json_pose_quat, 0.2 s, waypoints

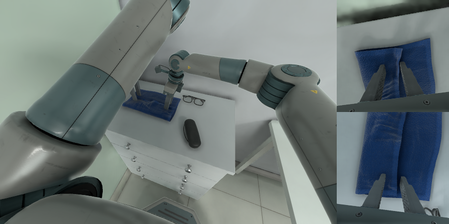R 600 204 875, -1 20 -98, 100 -4 -1, 35. L 606 405 874, 1 -4 -100, 100 -2 1, 36. Base. Camera 131 29 1353, 64 24 -73, 34 -94 0
{"right": {"position": [0.600, 0.204, 0.875], "rotation": [0.074, -0.718, -0.689, -0.067], "gripper": 0.035}, "left": {"position": [0.606, 0.405, 0.874], "rotation": [0.018, 0.714, 0.700, -0.013], "gripper": 0.036}, "base": [0.000, 0.000, 0.000]}

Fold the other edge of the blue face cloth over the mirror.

{"right": {"position": [0.607, 0.204, 0.886], "rotation": [0.078, -0.717, -0.689, -0.068]}, "left": {"position": [0.615, 0.404, 0.884]}}
